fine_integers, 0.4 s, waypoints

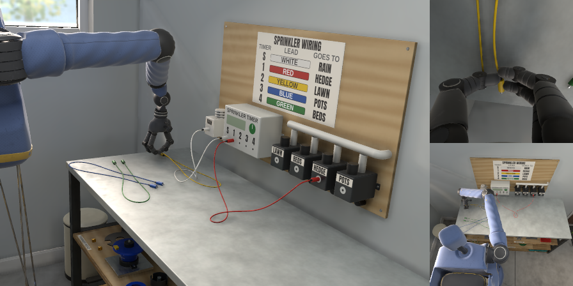R 822 281 908, 0 9 -100, -100 -9 -1, 0, tips 0 -14 159, 15 3 159, -15 14 161. Base. Camera -160 -1661 1583, 53 80 -27, 84 -54 6
82183,28063,90758,-22750,20725,930,0,0,-1394,15873,1517,259,15922,-1517,1407,16092,0,0,0

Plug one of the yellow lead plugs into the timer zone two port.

82117,28059,102848,-22761,20737,948,0,0,10,14973,1517,-744,15331,-1517,-95,15302,4,2,-5
